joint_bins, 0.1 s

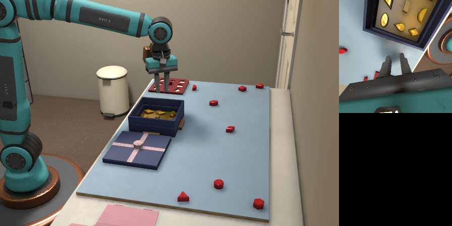R joints -21 0 104 -1 76 -109, 613 207 98, 0 -1 -100, -77 -64 1, 23. Base. Camera 1129 -1039 695, -32 83 -46, 93 36 -1

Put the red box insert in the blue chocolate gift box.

120 130 126 128 128 113 54 128 128 128
